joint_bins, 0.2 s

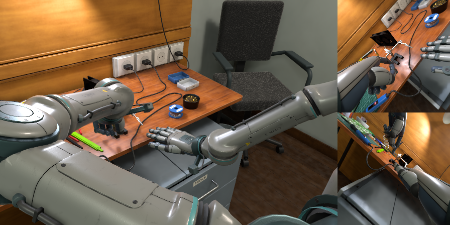R joints 95 2 48 82 2 38 -74, 600 151 727, 31 21 -93, 78 51 37, 26, tips 56 104 74, 27 140 92, 5 150 97, -18 141 93, -40 120 81. L joints 113 57 50 93 -92 -52 67, 623 308 803, -7 -1 -100, -99 -14 7, 0, tips 33 -78 94, 29 -110 116, 5 -29 74, -8 -26 69, -19 -29 65. Torso joints 715. Camera -22 336 1321, 81 -23 -55, -25 -97 4

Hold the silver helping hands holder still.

128 128 128 128 128 128 128 71 128 128 128 128 128 128 128 128 128 128 128 128 128 128 128 128 127 128 127 128 128 128 0 128 128 128 128 128 128 128 128 128 128 128 128 128 128 128 128
